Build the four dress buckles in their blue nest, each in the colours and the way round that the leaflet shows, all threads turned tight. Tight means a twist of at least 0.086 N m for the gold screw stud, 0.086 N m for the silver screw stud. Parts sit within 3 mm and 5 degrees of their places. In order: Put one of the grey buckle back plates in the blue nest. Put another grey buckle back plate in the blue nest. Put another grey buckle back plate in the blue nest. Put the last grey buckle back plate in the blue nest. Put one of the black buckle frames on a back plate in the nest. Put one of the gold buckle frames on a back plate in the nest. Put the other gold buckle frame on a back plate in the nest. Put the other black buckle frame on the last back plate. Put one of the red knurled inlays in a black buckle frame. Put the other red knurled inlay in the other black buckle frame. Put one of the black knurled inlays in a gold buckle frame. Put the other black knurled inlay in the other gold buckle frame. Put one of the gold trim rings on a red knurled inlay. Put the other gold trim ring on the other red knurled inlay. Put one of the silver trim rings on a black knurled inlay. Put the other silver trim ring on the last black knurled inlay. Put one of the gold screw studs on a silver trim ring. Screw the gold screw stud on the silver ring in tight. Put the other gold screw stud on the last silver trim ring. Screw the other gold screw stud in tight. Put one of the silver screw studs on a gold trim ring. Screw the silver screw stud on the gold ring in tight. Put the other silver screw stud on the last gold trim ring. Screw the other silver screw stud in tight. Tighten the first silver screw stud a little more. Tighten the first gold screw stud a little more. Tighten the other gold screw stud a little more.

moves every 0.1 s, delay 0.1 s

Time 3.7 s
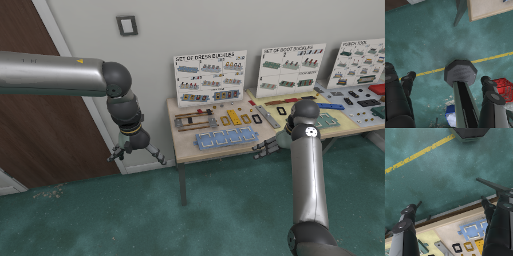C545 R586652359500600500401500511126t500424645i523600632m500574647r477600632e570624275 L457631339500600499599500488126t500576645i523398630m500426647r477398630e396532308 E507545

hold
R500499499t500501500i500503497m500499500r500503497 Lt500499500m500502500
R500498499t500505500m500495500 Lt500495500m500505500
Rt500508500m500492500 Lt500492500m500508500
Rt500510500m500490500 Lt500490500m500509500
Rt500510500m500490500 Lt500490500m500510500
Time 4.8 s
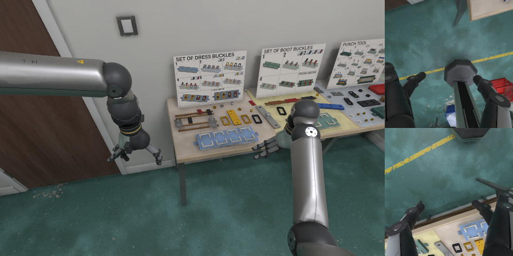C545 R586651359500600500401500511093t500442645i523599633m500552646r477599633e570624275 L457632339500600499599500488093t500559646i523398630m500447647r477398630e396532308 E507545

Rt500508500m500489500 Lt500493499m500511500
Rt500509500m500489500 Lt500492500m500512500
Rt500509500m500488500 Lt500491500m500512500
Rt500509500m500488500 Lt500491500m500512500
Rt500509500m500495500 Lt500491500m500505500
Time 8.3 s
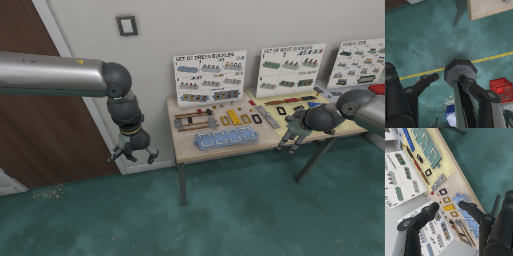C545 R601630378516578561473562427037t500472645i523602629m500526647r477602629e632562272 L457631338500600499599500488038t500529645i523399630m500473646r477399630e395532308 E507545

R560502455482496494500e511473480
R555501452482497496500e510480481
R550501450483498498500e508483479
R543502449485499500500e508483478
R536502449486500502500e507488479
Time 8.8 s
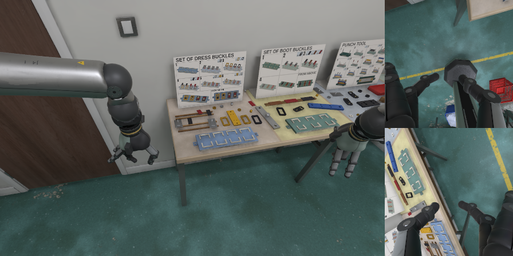C545 R632632353520592535486538409037t500472645i523602629m500526647r477602629e639549259 L457631339500600499599500488038t500529645i523399630m500473646r477399630e395532308 E507545

R529500452487501504500e506491481
R524503454488501505500e504493485
R518503458490501506500e504495484
R513502461491501506500e503497487
R509503464492501506500e502497490
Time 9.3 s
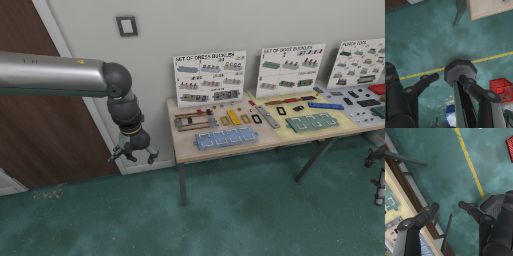C545 R648633328513598513483515403037t500472645i523602629m500526647r477602629e643544247 L457631339500600499599500488038t500529645i523399630m500473646r477399630e395532308 E507545

R506502470494501506500e502499490
R503501475495501505500e501499494
R502501479496501504500
R501501484497500503500
R499501489498500503500
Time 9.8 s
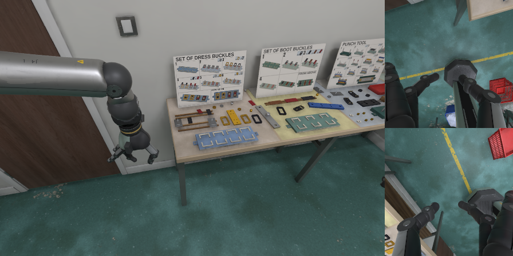C545 R652635312503600502480503402037t500472645i523602629m500526647r477602629e645544240 L457631339500600499599500488038t500529645i523399630m500473646r477399630e395532308 E507545

R499500493
hold
R499498499499500500500
hold
hold
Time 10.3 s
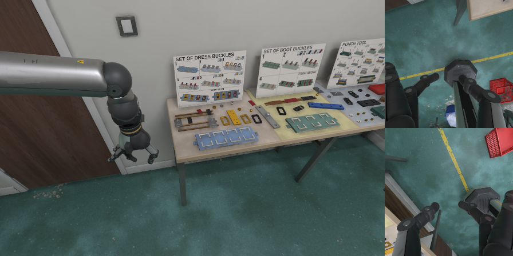C545 R652635309500600500480500402037t500472645i523602629m500526647r477602629e645545239 L457631339500600499599500488038t500529645i523399630m500473646r477399630e395532309 E507545

hold
hold
R498498499
R497498499
hold
hold
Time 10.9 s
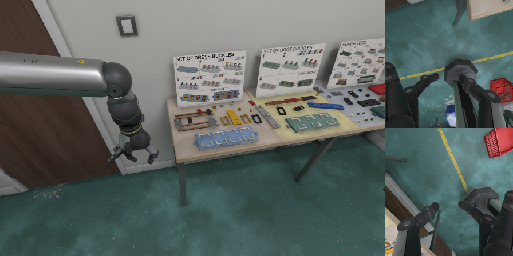C545 R651635309500600500480500402037t500472645i523602629m500526647r477602629e645545239 L457631339500600499599500488038t500529645i523399630m500473646r477399630e395532308 E507545

hold
B501499501
B503495502
B507490505
B511485508
B515480511
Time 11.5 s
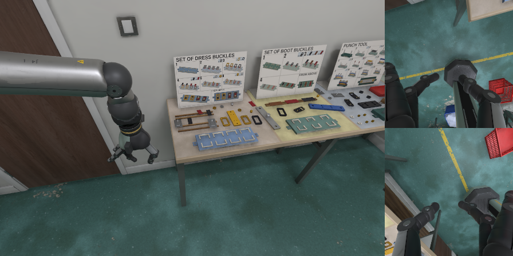C545 R652635310500600500480500402037t500472645i523602629m500526647r477602629e645545239 L457631339500600499599500488038t500529645i523399630m500473646r477399630e396532309 E507545

B519475513
B522471516
B526466518
B529462520
B532458522
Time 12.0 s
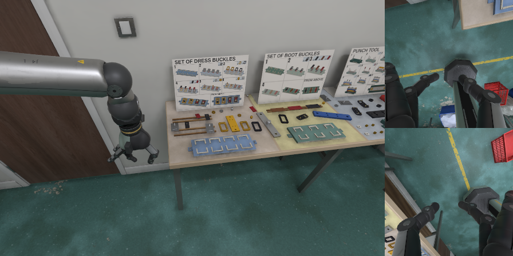C545 R652635309500600500480500402037t500472645i523602629m500526647r477602629e645545239 L457631339500600499599500488038t500529645i523399630m500473646r477399630e396532309 E507545

B533456524
B537452526
B539449528
B541447529
B542445529
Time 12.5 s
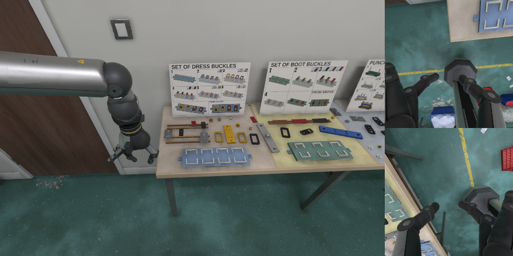C545 R651635310500600500480500402037t500472645i523602629m500526647r477602629e642545236 L457631339500600499599500488038t500529645i523399630m500473646r477399630e393532308 E507545

B544443530
B544442531
B544442532
B545442532
B545442531
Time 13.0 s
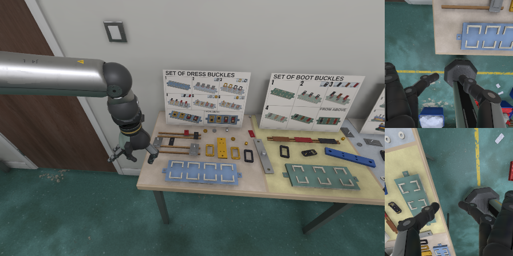C545 R651635309500600500480500402037t500472645i523602629m500526647r477602629e641545235 L457631339500600499599500488038t500529645i523399630m500473646r477399630e393532308 E507545

B545442531
B543444531
B541446529
B540448528
B539450527
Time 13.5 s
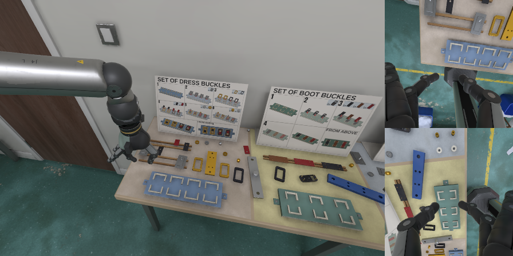C545 R651635309500600499480499402037t500472645i523602629m500526647r477602629e641545235 L456631339500600499599500488038t500529645i523399630m500473646r477399630e392532307 E507545

B535454525
B533456524
B531459522
B528463519
B524467517
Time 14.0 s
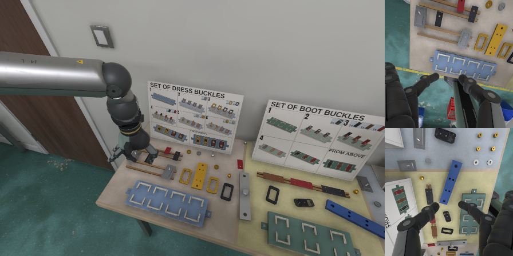C545 R651635309500600500480499402037t500472645i523602629m500526647r477602629e642545236 L456631339500600499599500488038t500529645i523399630m500473646r477399630e393532308 E507545

B520473515
B517477513
B513482510
B510487507
B506492504
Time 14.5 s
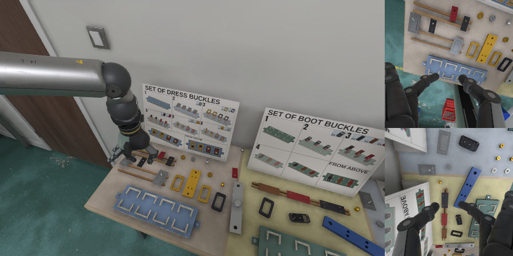C545 R651635309500600500480499402037t500472645i523602629m500526647r477602629e644545237 L456631338500600499599500488038t500529645i523399630m500473646r477399630e394532308 E507545

hold
hold
hold
E492503
E475510
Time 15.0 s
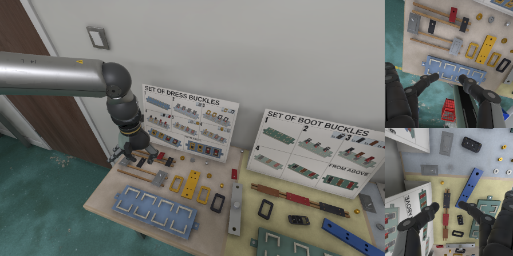C545 R651635309500600500480500402037t500472645i523602629m500526647r477602629e645545239 L456631339500600499599500488038t500529645i523399630m500473646r477399630e395532308 E507545

E459515
E458515
hold
hold
hold
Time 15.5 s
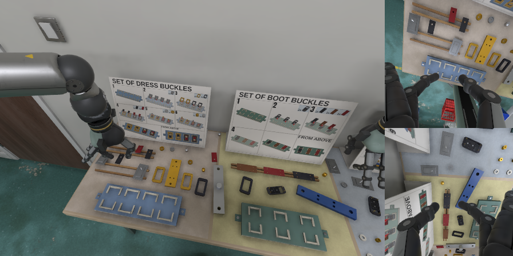C549 R635634334500600500497500400037t500472645i523602629m500526647r477602629e641544264 L438630330500600499600500505038t500529645i523399630m500473646r477399630e383530290 E498548

hold
hold
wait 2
R509506498500502500500 L500510502500503500500
R520514498500504500500 L501523506500506500500
R532523497501507500500 L503537510501509500500
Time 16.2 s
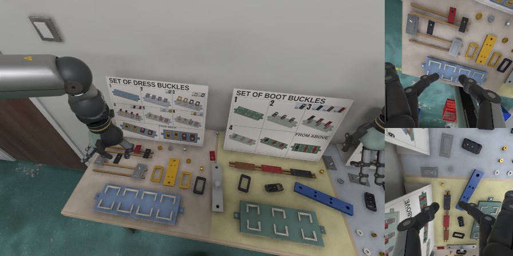C549 R637636336500600499496499400037t500472645i523602629m500526647r477602629e641544266 L438633331500600499600500503038t500529645i523399630m500473646r477399630e383531290 E497549

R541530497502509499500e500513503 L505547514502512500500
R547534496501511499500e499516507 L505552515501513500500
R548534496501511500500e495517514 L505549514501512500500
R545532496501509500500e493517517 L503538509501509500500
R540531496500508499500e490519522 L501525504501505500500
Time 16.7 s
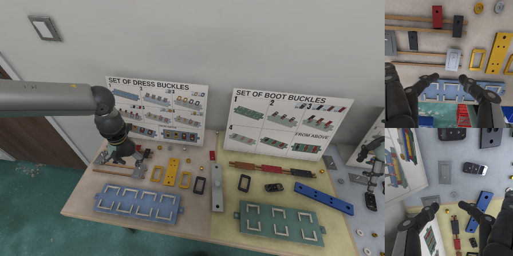C549 R660653334499600500478500402037t500472645i523602629m500526647r477602629e640550268 L440658338500600499598500482038t500529645i523399630m500473646r477399630e390543299 E497549

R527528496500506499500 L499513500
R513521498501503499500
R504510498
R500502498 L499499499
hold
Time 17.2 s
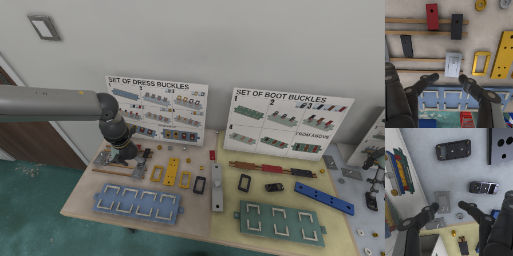C549 R671664334500600501472501404037t500472645i523602629m500526647r477602629e637557275 L441662339500600500598500479038t500529645i523399630m500473646r477399630e392547301 E497549

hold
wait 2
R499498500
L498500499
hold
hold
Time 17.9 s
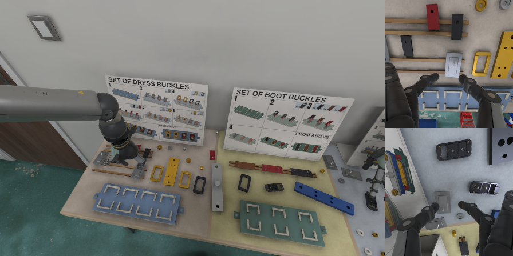C549 R671664334500600501472501404037t500472645i523602629m500526647r477602629e636557275 L440662339500600500598500479038t500529645i523399630m500473646r477399630e392547301 E497549

hold
R491490496500502500500t500497500m500503500
R483484493499504500500t500494500m500507500
R481494492496504502500t500490500m500510500
R483507493493503503500t500489500m500511500
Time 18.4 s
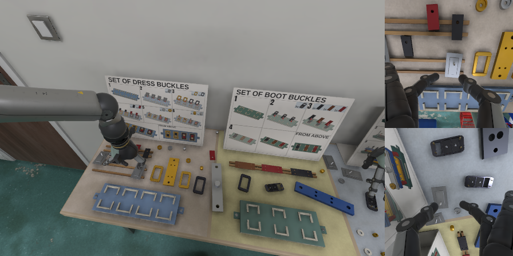C549 R667660332500600500468500405044t500468645i523602629m500531647r477602629e638555271 L440662339500600500598500479038t500529645i523399630m500473646r477399630e392547301 E497549

R490509496494502502500t500488500m500512500
R496503499t500487500m500512500
Rt500487500m500512500 L500499499
Rt500487500m500512500
Rt500487500m500511500
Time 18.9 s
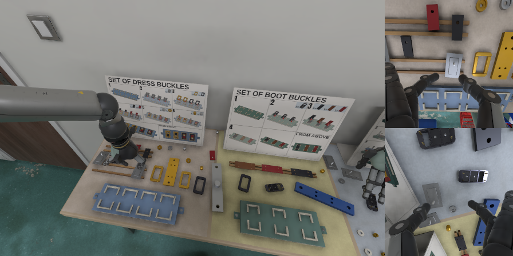C549 R663663331497600493466493406079t500452645i523602629m500548647r477602629e636556275 L441662339500600500598500479038t500529645i523399630m500473646r477399630e392547300 E497549

Rm500508500
Rm500505499
hold
hold
R499506499
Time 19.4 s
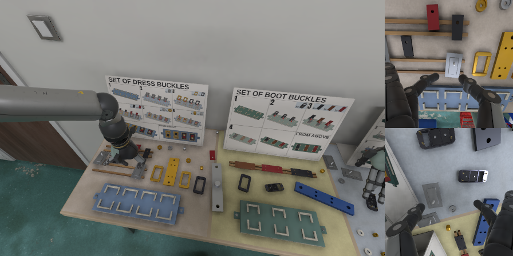C549 R663663331497600493466493406099t500441645i523602629m500558646r477602629e636556276 L441662339500600500598500479038t500529645i523399630m500473646r477399630e392547301 E497549

R498517499
R498521499
R499517499
R499510498
R499503498
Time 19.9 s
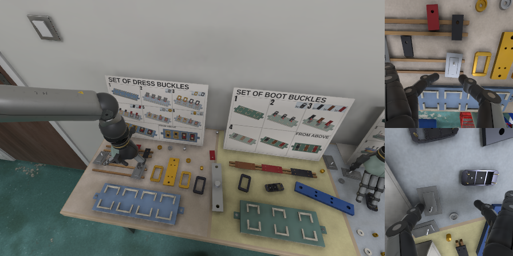C549 R663672331497600493466493406100t500441645i523602629m500558646r477602629e634560278 L441662339500600500598500479038t500529645i523399630m500473646r477399630e392547300 E497549

hold
hold
R499499498
R497499492t500500499
R496499485
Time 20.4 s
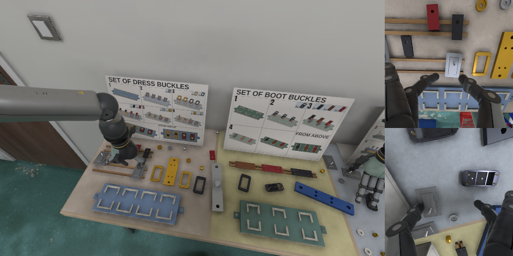C549 R663672331497600493466493406100t500440645i523602629m500558646r477602629e634561278 L441662339500600500598500479038t500529645i523399630m500473646r477399630e392547301 E497549

R495498481
R495498482
R497498489
hold
R499499500
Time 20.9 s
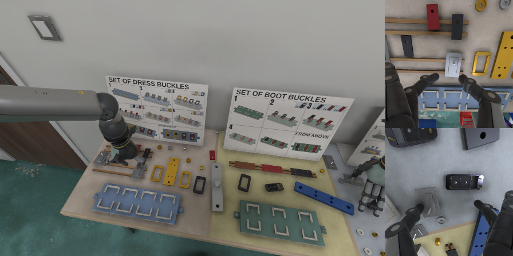C549 R661672324498600493466493406100t500440644i523602629m500558646r477602629e639559270 L441662339500600500598500479038t500529645i523399630m500473646r477399630e392547301 E497549

hold
hold
hold
R500498498
hold
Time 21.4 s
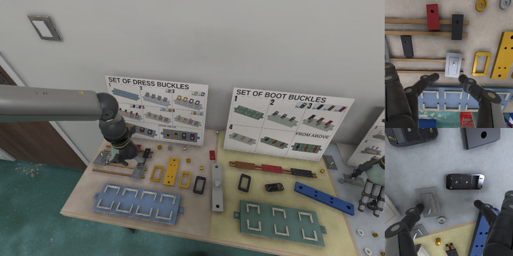C549 R661672323497600493466493406100t500440644i523602629m500558646r477602629e639559270 L441662339500600500598500479038t500529645i523399630m500473646r477399630e392547301 E497549

hold
hold
R499485499
R497472502500499500500
R489468517500496500500
R480472534499493499500
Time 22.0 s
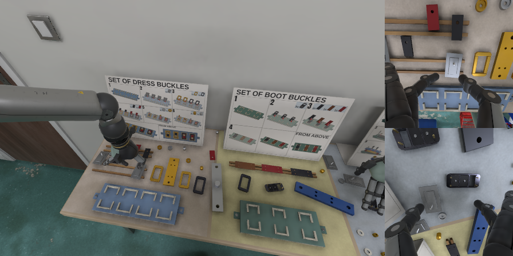C549 R661667324497600493466493406100t500440644i523602629m500558646r477602629e640557268 L441662339500600500598500479038t500529645i523399630m500473646r477399630e392547301 E497549

R474483547499490499500
R473496549500490500500e473500549
R479507537500492500500
R488510522500495500500
R495508506
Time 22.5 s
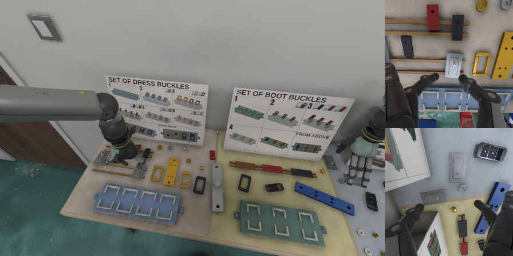C549 R650661345499600493481492402100t500440644i523602629m500558646r477602629e630556286 L441662339500600500598500479038t500529645i523399630m500473646r477399630e393547300 E497549

R498502500
hold
hold
hold
hold
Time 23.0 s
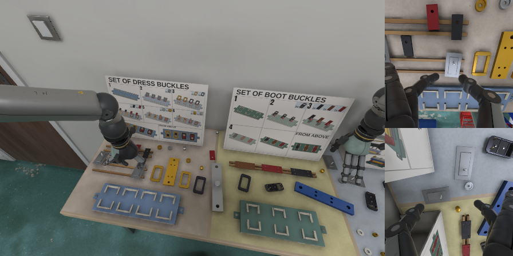C549 R649663348499600492483492402100t500440644i523602629m500558646r477602629e627557290 L441662339500600500598500479038t500529645i523399630m500473646r477399630e392547301 E497549

R499498499
R499498500
hold
hold
hold
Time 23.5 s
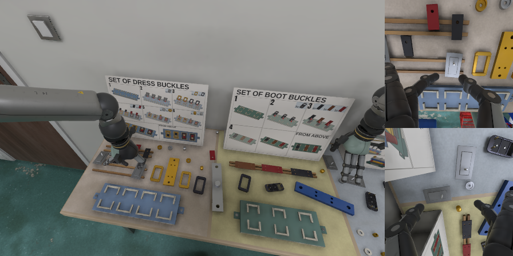C549 R649663348499600492483492402100t500440644i523602629m500558646r477602629e627557290 L441662339500600500598500479038t500529645i523399630m500473646r477399630e392547301 E497549

R499510498
R500520497
R500521497
R500515498
R498507498
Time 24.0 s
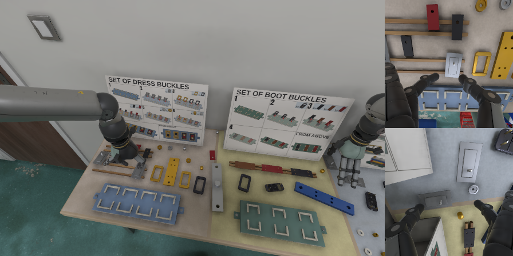C549 R649671348499600492483492402100t500440644i523602629m500558646r477602629e625561291 L441662339500600500598500479038t500529645i523399630m500473646r477399630e392547300 E497549

R498501498
hold
hold
R499499493
R499499487
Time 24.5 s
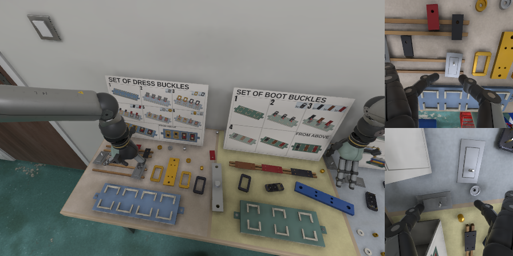C549 R649672347499600492483492402100t500440644i523602629m500558646r477602629e625563292 L441662339500600500598500479038t500529645i523399630m500473646r477399630e393547301 E497549

R498499484t500500501
R498499484
R498499484
R498499486
R498499491t500502500
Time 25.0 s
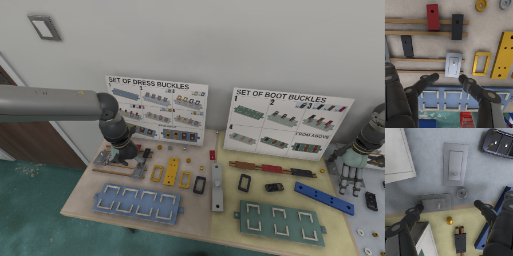C549 R648672340499600493483493402102t500439645i523602629m500558646r477602629e631561284 L441662339500600500598500479038t500529645i523399630m500473646r477399630e392547301 E497549

R499499496
hold
Rt500502500
hold
Rt500502501
R499494498t500504500m500496500 L501500499500501500500
R499484498t500507500m500492500 L505501500500502500500
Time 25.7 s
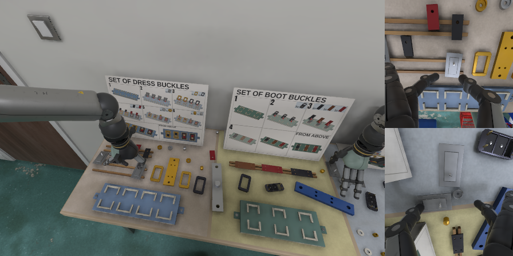C549 R648672338499600493483492402100t500440645i523602629m500558646r477602629e632560282 L441662339500600500598500479038t500529645i523399630m500473646r477399630e393547301 E497549

R505474497500501500500t500509500m500489500 L506501500
R515467494500503500500t500509500m500489500
R527472490502506500500t500508500m500489500 L500500499
R536487486504508499500t500506500m500488500
R534502486503507499500t500506500m500488500
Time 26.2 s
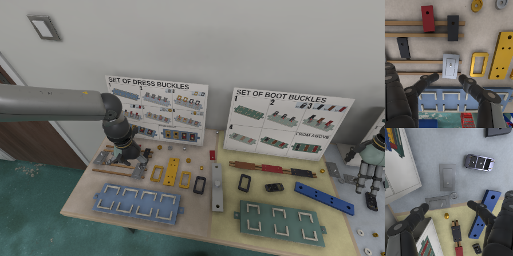C549 R657660335498600495477494403074t500451645i523602629m500543646r477602629e636555277 L443663339500600500597500478038t500529645i523399630m500473646r477399630e394547302 E497549

R521510491502504499500t500507500m500488500
R508510496501502499500t500508500m500489500
R501504498t500509500m500495500
R499500499500500500500t500510500m500496500
Rt500511500 L499499498
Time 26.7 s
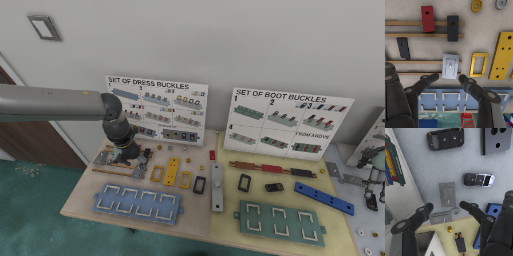C549 R665664333499600497471497404050t500461645i523602629m500529646r477602629e637557274 L443663339500600500597500478038t500529645i523399630m500473646r477399630e394547302 E497549

Rt500503499m500494499
Rt500513497i500497503m500478494r500497503
R499500499t500502500i500500499m500500501r500500499 L499501499
R498506499t500503500i500500499m500501501r500500499 L500512500500501500500
R498514499t500500501i500502498m500511503r500502498 L501523500
